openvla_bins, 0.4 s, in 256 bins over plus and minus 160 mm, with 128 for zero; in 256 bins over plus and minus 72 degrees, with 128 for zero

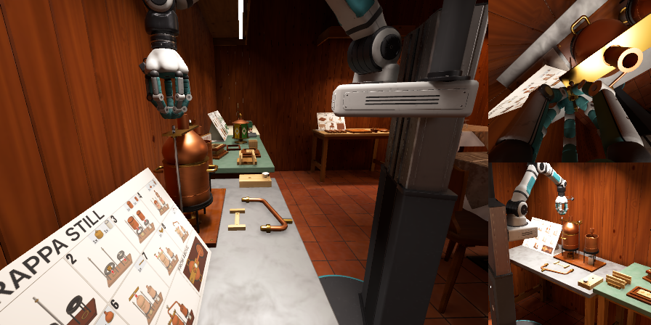R -191 -129 577, 2 96 27, 100 -1 -1, 11, tips 0 -14 147, 20 -6 147, 11 13 146, -6 8 147, -8 -4 146. Base. Camera 425, -2 -96 -26

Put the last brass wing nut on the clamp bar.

128 143 132 128 128 128 1 128 128 128 128 128 128 128 128 128 128 128 128 128 128 128 128 128 128
